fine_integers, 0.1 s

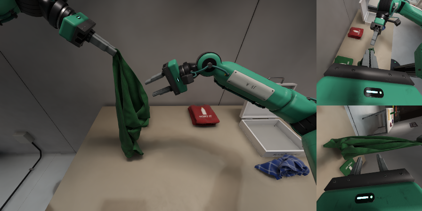R 556 25 1257, 10 87 -48, 9 47 88, 45. L 557 147 1390, 14 -75 -64, -99 -12 -8, 2. Base. Head 0 38. Camera 142 2 1496, 79 0 -62, 0 -100 0
55636,2465,125674,1971,26607,15832,4509,55750,14692,139009,18162,-16627,9233,239,0,0,0,-10,6619

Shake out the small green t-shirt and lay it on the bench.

54904,177,124124,4079,26162,16906,4906,55731,14580,139029,18159,-16629,9229,340,-3,0,2,1,6630
